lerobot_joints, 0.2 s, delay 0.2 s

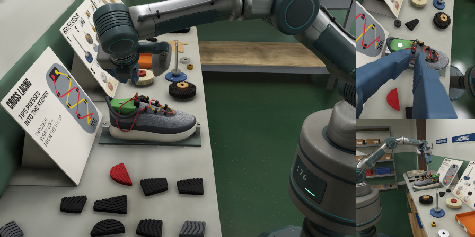R joints 2 46 53 -39 96 -68, 671 -176 1088, -24 -62 -74, -93 37 -1, 10. Torso joints 118. Base. Camera 849 650 1502, -29 -79 -54, -94 34 2
{"j1.pos": 1.8, "j2.pos": 46.3, "j3.pos": 52.8, "j4.pos": -39.3, "j5.pos": 95.8, "j6.pos": -68.4, "grip.pos": 11, "t1.pos": 118.3, "forward.pos": 0.0, "left.pos": 0.0, "turn_left.pos": 0.0}

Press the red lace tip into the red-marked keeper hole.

{"j1.pos": 0.2, "j2.pos": 48.0, "j3.pos": 44.3, "j4.pos": -39.5, "j5.pos": 102.0, "j6.pos": -71.6, "grip.pos": 79, "t1.pos": 118.4, "forward.pos": 0.0, "left.pos": 0.0, "turn_left.pos": 0.0}
